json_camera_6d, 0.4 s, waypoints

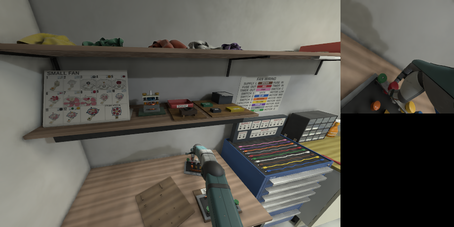R 205 414 1055, 0 92 39, 6 -39 92, 10, tips 15 29 124, 15 63 125, 7 45 63. Base. Camera 872, 0 -92 -39
{"arm": {"position": [0.205, 0.414, 1.055], "rotation": [-0.998, -0.022, 0.059, 0.063, -0.389, 0.919], "gripper": 0.010, "thumb": [0.015, 0.029, 0.124], "index": [0.015, 0.063, 0.125], "middle": [0.007, 0.045, 0.063]}, "base": [0.000, 0.000, 0.000]}

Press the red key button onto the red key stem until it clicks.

{"arm": {"position": [0.205, 0.425, 1.060], "rotation": [-0.998, -0.022, 0.059, 0.063, -0.389, 0.919], "gripper": 0.000, "thumb": [0.019, 0.065, 0.108], "index": [0.022, 0.028, 0.107], "middle": [0.007, 0.044, 0.063]}, "base": [0.000, 0.000, 0.000]}
